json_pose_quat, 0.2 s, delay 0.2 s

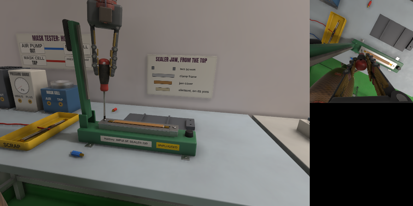R 498 -177 247, 2 8 -100, 28 -96 -7, 31. Base. Camera -34 -313 296, 96 -4 -29, -4 -100 3
{"arm": {"position": [0.498, -0.177, 0.247], "rotation": [0.036, -0.989, -0.141, -0.016], "gripper": 0.031}, "base": [0.000, 0.000, 0.000]}

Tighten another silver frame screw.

{"arm": {"position": [0.497, -0.179, 0.254], "rotation": [0.028, -0.927, -0.372, -0.025], "gripper": 0.000}}
